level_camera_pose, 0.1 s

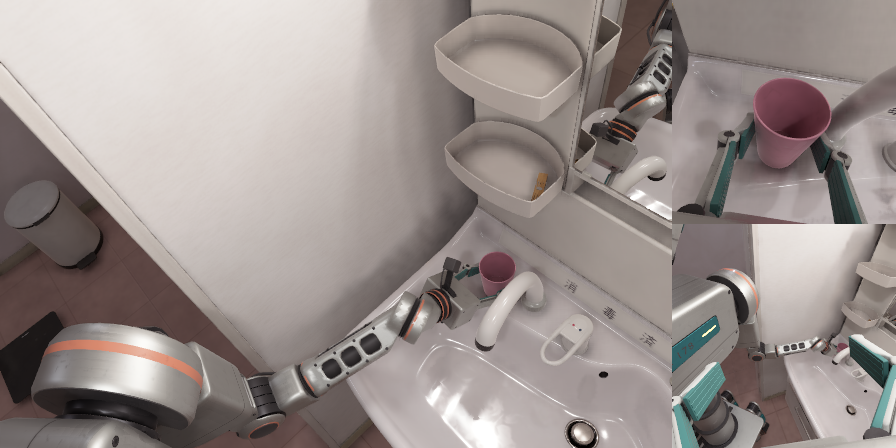R -137 478 -88, -24 40 88, 90 -26 36, 144. L 100 1086 592, 67 52 52, 60 2 -80, 66. Camera 1157, -18 79 58, 97 22 0
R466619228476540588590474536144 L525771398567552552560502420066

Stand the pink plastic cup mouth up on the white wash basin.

L525772398567553552560502420062
